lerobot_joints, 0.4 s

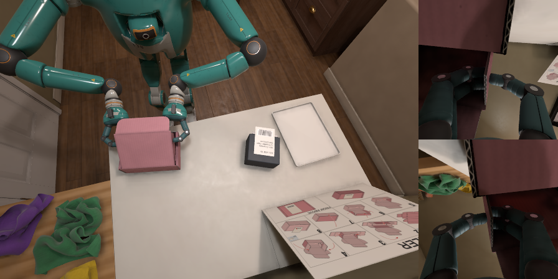R joints 89 53 -96 117 -17 -78 25, 598 -92 108, 97 15 -18, -14 99 5, 0, tips 0 -9 129, 12 7 130, -12 7 128. L joints 81 53 -86 118 -18 -78 18, 596 98 111, 98 -12 -17, 11 99 -4, 0, tips 0 9 128, 12 -8 129, -12 -7 128. Torso joints 433. Base. Camera 836 217 751, -36 2 -93, 7 100 0
{"right_j1.pos": 89.0, "right_j2.pos": 52.6, "right_j3.pos": -96.0, "right_j4.pos": 117.4, "right_j5.pos": -16.6, "right_j6.pos": -78.0, "right_j7.pos": 25.3, "right_grip.pos": 0, "right_thumb_x.pos": 0.0, "right_thumb_y.pos": -9.3, "right_thumb_z.pos": 128.8, "right_index_x.pos": 11.5, "right_index_y.pos": 6.8, "right_index_z.pos": 130.0, "right_middle_x.pos": -11.5, "right_middle_y.pos": 7.2, "right_middle_z.pos": 128.2, "left_j1.pos": 81.1, "left_j2.pos": 52.6, "left_j3.pos": -86.4, "left_j4.pos": 118.0, "left_j5.pos": -18.3, "left_j6.pos": -78.2, "left_j7.pos": 17.8, "left_grip.pos": 0, "left_thumb_x.pos": 0.0, "left_thumb_y.pos": 8.7, "left_thumb_z.pos": 128.4, "left_index_x.pos": 11.5, "left_index_y.pos": -7.6, "left_index_z.pos": 129.4, "left_middle_x.pos": -11.5, "left_middle_y.pos": -7.4, "left_middle_z.pos": 128.3, "t1.pos": 432.6, "forward.pos": 0.0, "left.pos": 0.0, "turn_left.pos": 0.0}

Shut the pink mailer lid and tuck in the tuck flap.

{"right_j1.pos": 88.1, "right_j2.pos": 52.1, "right_j3.pos": -96.5, "right_j4.pos": 116.8, "right_j5.pos": -18.6, "right_j6.pos": -78.0, "right_j7.pos": 26.1, "right_grip.pos": 0, "right_thumb_x.pos": 0.0, "right_thumb_y.pos": -2.3, "right_thumb_z.pos": 124.8, "right_index_x.pos": 11.5, "right_index_y.pos": 1.8, "right_index_z.pos": 126.1, "right_middle_x.pos": -11.5, "right_middle_y.pos": 3.3, "right_middle_z.pos": 127.4, "left_j1.pos": 80.4, "left_j2.pos": 52.1, "left_j3.pos": -86.8, "left_j4.pos": 117.6, "left_j5.pos": -20.3, "left_j6.pos": -78.2, "left_j7.pos": 18.4, "left_grip.pos": 0, "left_thumb_x.pos": 0.0, "left_thumb_y.pos": 0.6, "left_thumb_z.pos": 123.6, "left_index_x.pos": 11.5, "left_index_y.pos": -2.6, "left_index_z.pos": 126.3, "left_middle_x.pos": -11.5, "left_middle_y.pos": -2.9, "left_middle_z.pos": 126.8, "t1.pos": 432.7, "forward.pos": 0.0, "left.pos": 0.0, "turn_left.pos": 0.0}
